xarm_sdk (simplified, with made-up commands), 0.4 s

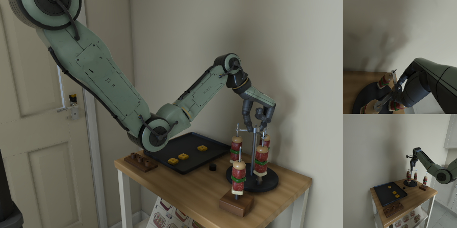R 720 -129 214, 1 -1 -100, 78 -62 1, 11, tips 20 33 149, 21 73 150, 8 54 76, -14 51 67. Base. Camera -153 -614 584, 65 69 -32, 73 -69 -1
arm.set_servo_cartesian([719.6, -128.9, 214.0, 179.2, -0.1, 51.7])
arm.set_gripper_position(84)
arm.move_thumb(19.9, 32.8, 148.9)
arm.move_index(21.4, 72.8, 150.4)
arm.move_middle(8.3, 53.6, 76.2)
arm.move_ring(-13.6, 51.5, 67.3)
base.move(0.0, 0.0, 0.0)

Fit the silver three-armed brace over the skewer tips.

arm.set_servo_cartesian([719.8, -129.0, 213.4, 179.2, -0.1, 51.8])
arm.set_gripper_position(81)
arm.move_thumb(19.9, 31.8, 148.9)
arm.move_index(21.4, 72.9, 150.4)
arm.move_middle(8.2, 53.6, 76.1)
arm.move_ring(-13.5, 50.7, 67.8)
